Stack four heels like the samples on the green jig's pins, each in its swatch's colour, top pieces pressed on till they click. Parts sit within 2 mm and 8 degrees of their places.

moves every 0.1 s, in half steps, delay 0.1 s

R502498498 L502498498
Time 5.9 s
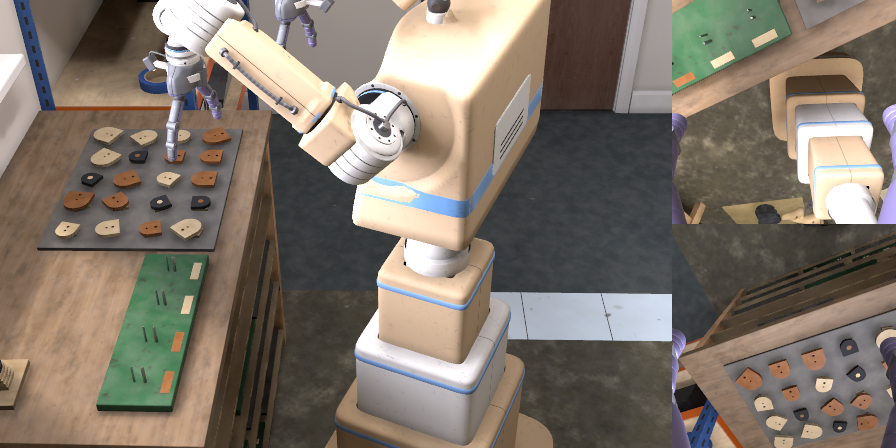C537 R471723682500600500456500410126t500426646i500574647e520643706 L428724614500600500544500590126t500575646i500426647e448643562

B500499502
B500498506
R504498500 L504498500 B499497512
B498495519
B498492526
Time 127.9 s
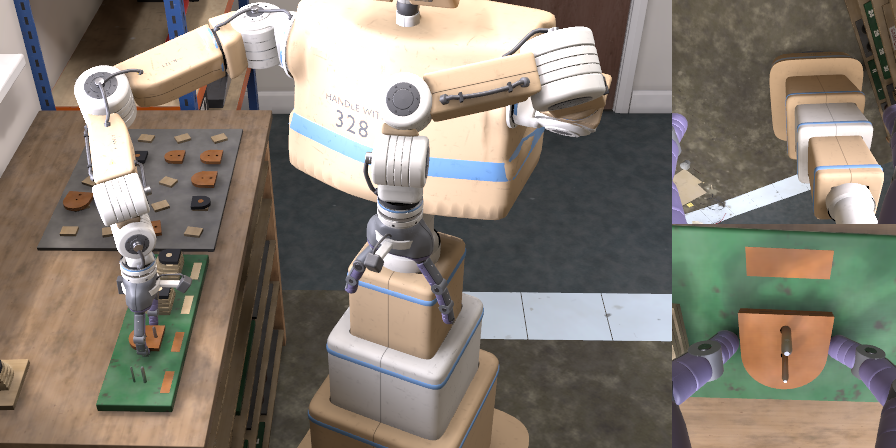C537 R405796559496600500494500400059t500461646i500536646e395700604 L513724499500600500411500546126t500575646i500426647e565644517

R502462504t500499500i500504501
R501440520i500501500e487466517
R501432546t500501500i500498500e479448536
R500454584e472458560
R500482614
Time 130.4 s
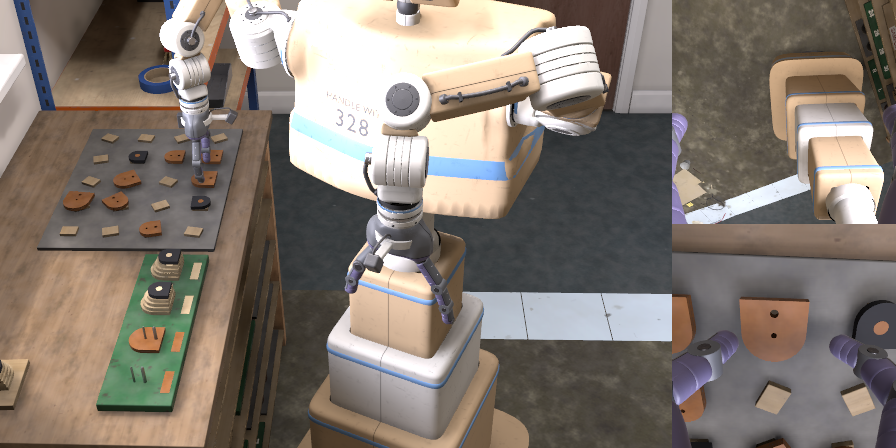C537 R417790684500600499495499400061t500461646i500539647e441675706 L513724499500600500411500546126t500575646i500426647e565644517

hold
hold
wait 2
R502498500
R502498498
hold
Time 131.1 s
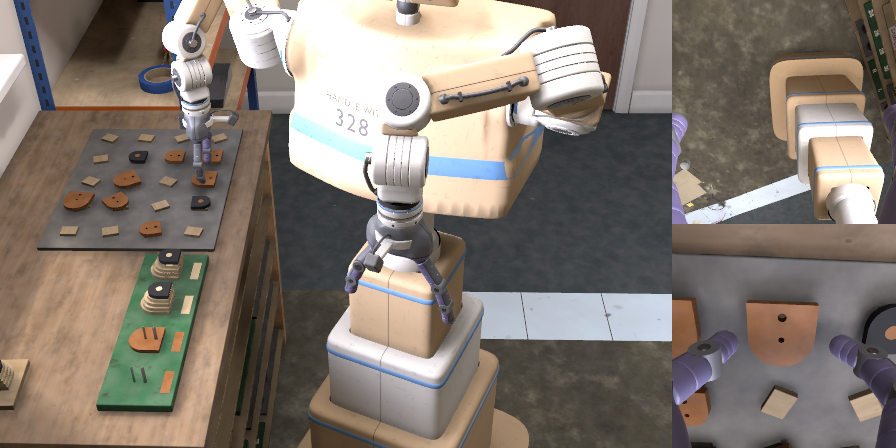C537 R417791685500600500495500400061t500461646i500539647e441675706 L513724499500600500411500546126t500575646i500426647e565644517

hold
hold
R502510502e484502495
R502522504e475506494
R502526506e480514495
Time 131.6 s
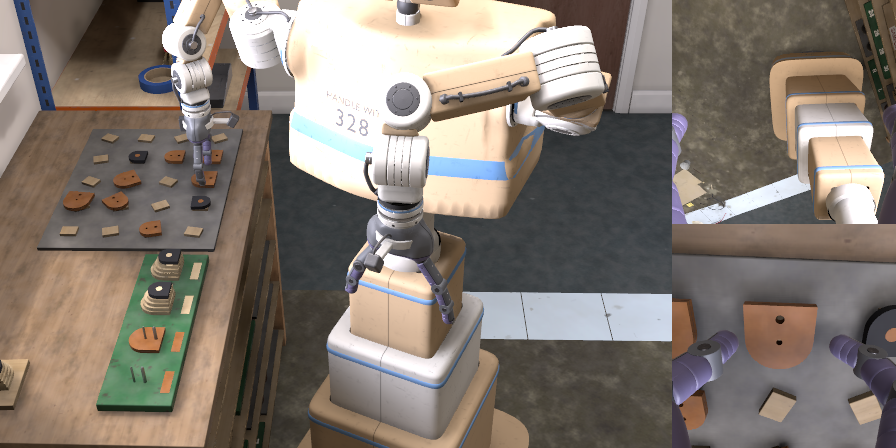C537 R417793685500600500495500400061t500461646i500539647e439675706 L513724499500600500411500546126t500575646i500426647e565644517

R502522504t500505500i500495500
R502514504
R502506502t500505500i500495500
Rt500505500i500495500
Rt500505500i500495500
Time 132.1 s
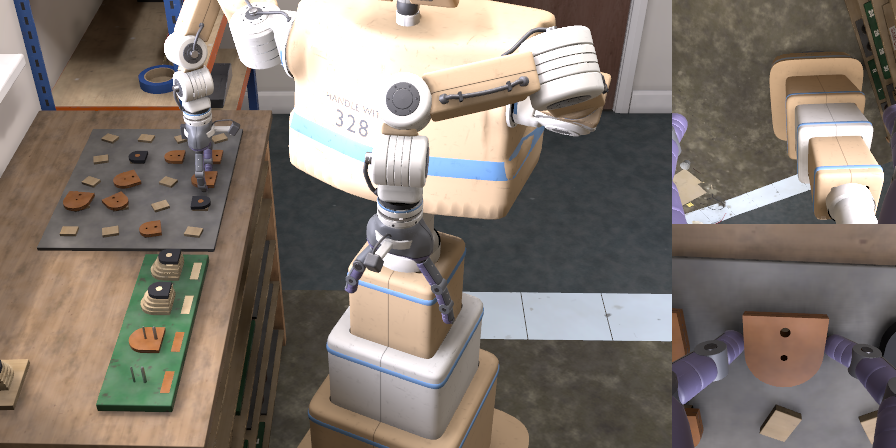C537 R417798685500600500495500400052t500466646i500535647e437679705 L513724499500600500411500546126t500575646i500426647e565644517

R502498500t500501500i500498500
R502496500t500503499i500493498
R502482502t500505499i500490498e489478493
R502462498t500506499i500490498e485454487
R499440480t500507499e478436478
R493428458e472430468
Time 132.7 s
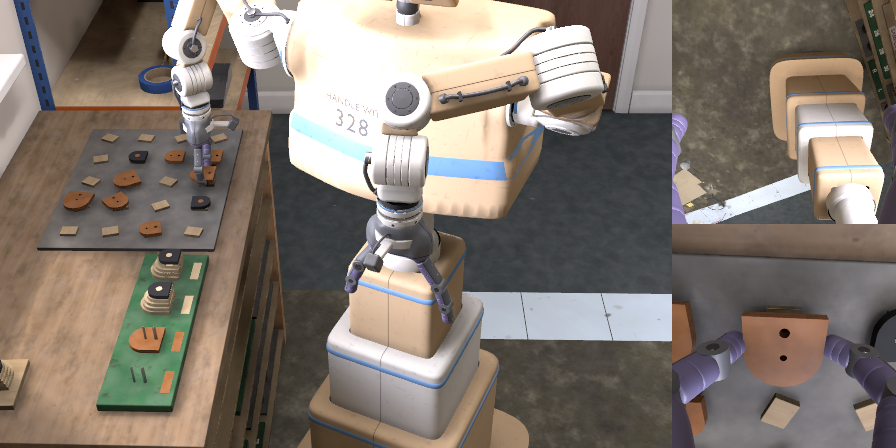C537 R417793685500600500495500400049t500467646i500532647e435674704 L513724499500600500411500546126t500575646i500426647e565644517

R482450421
R474474388
R468492372
R468496370
R471498374498500500500e411556438
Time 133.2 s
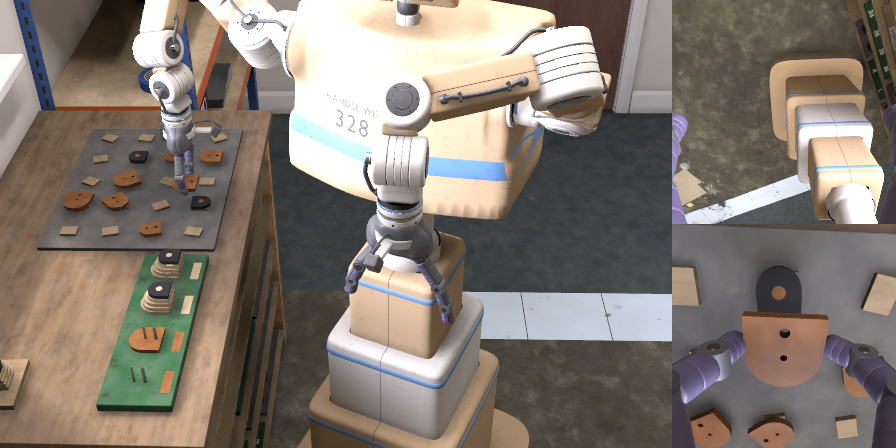C537 R410784659500600500495500400048t500468646i500532647e418668693 L513724499500600500411500546126t500575646i500426647e565644517

R470498372498500500500e417568430
R470496370
R470496372
R471498374
R471498374
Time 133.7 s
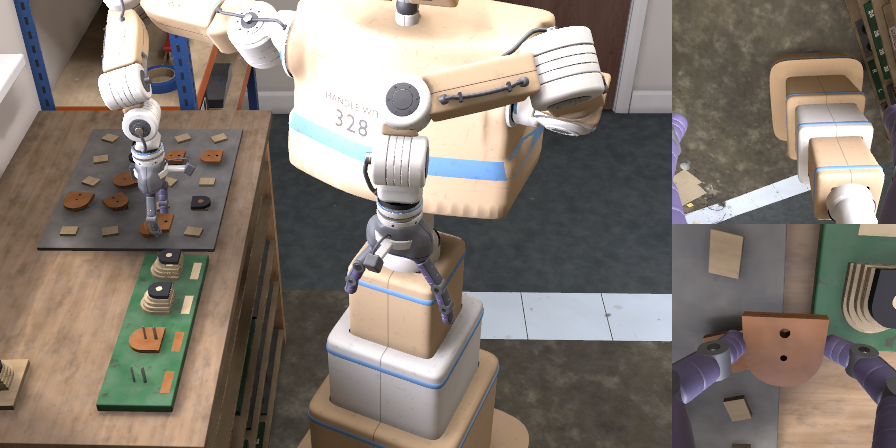C537 R401784625500600500495500400048t500468646i500532647e397685673 L513724499500600500411500546126t500575646i500426647e565644517

R476496371
R486496371e473542376
R496498368e482520365
R500496368e492496362
R508496369e504482363
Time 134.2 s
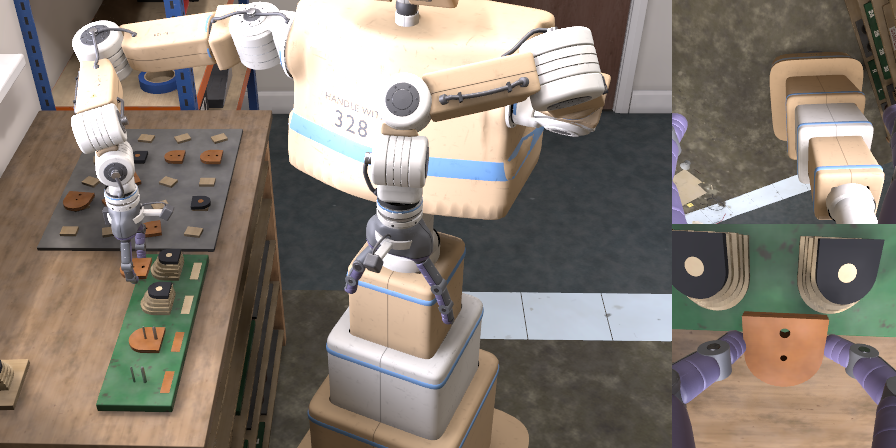C537 R396784590501600500495500400048t500468646i500532647e387697643 L513724499500600500411500546126t500575646i500426647e566644517

R513496379e516478368
R512496397e522484394
R512496419e524494418
R510496445
R508496467
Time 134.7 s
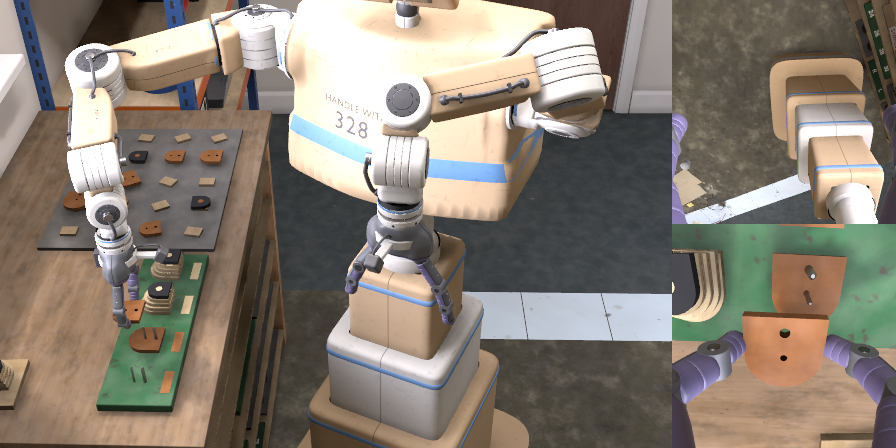C537 R398784562500600500495500400048t500468646i500532647e391693612 L513724499500600500411500546126t500575646i500426647e566644518

R505498486
hold
hold
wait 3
R504496504
hold
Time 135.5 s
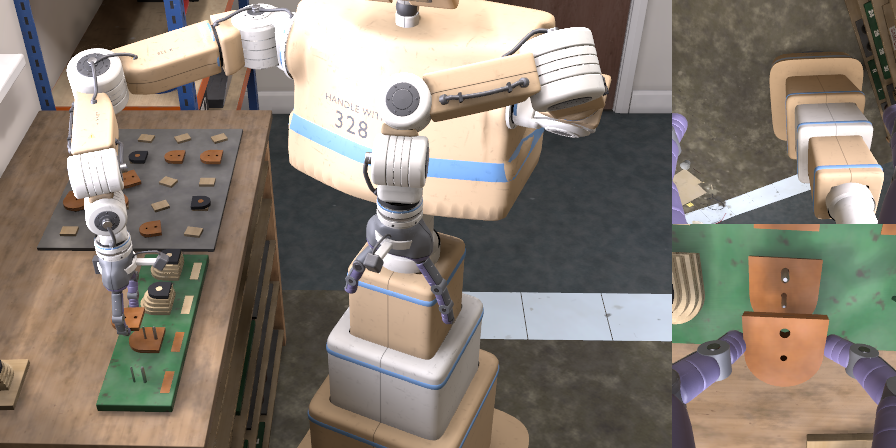C537 R398784559500600500495500400048t500468646i500532647e393694608 L513724499500600500411500546126t500575646i500426647e566644517

hold
hold
R510498501
R520500501502500502500e507496485
R530502500502500504500e510490475
R534504497502500506500
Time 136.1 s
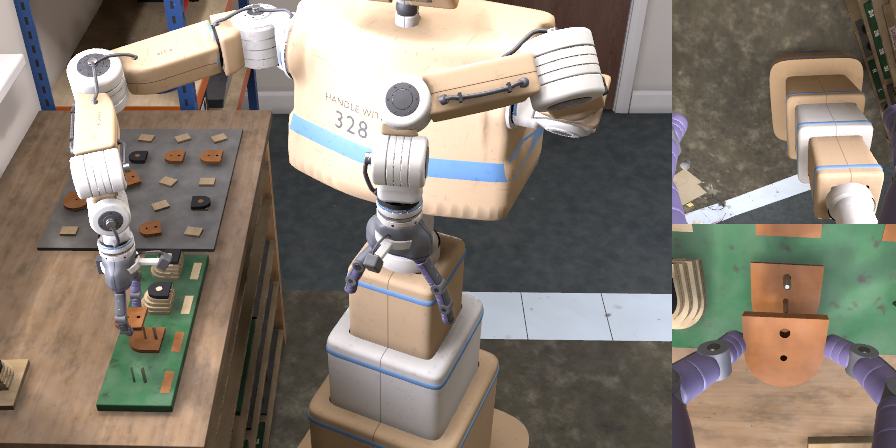C537 R400784560500600500495500400048t500468646i500532647e393693608 L513724499500600500411500546126t500575646i500426647e566644517

R528506500502500504500
R518510503
R510510501
R504510502
R502512502
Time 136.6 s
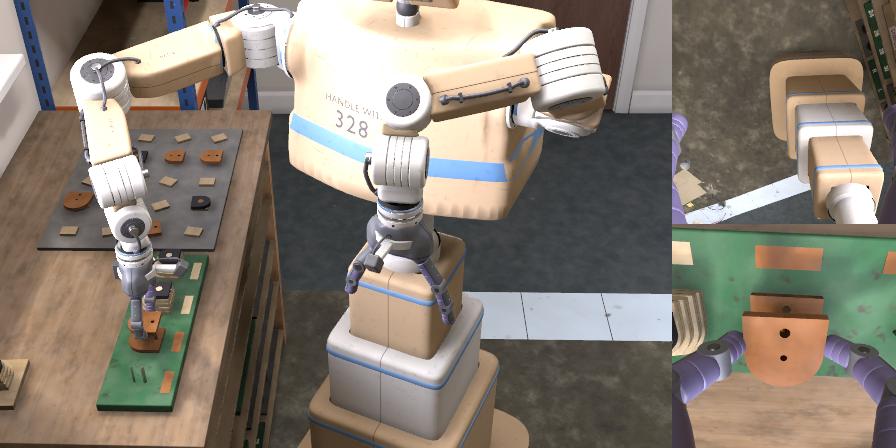C537 R405787559497600502495502400048t500468646i500532647e395694604 L513724499500600500411500546126t500575646i500426647e565644517

R502516502
R502522500
R502524500t500505499i500494499
R502518502t500502500i500498500
Rt500499500i500501500
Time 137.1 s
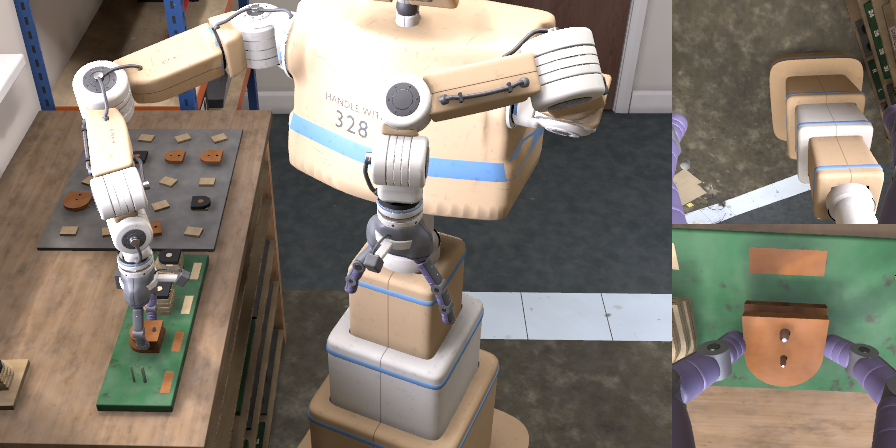C537 R405793559497600502495502400048t500468646i500532647e395697603 L513724499500600500411500546126t500575646i500426647e565644517

R502500502t500497500i500503500
Rt500495500i500504500
hold
hold
R504478502
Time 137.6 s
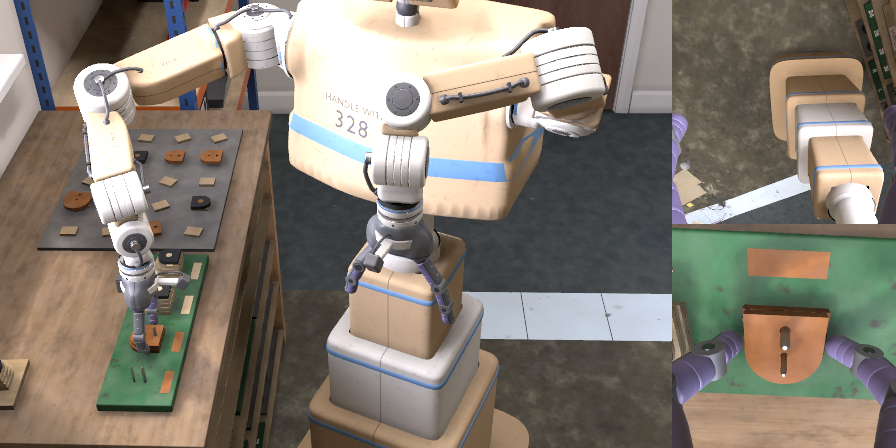C537 R405794559497600502495501400057t500463646i500536647e396698603 L513724499500600500411500546126t500575646i500426647e565644517

R502458506t500501500i500498500
R503446534i500499500
R501450566e474460552
R499466600e469466574
R499486624e469484601
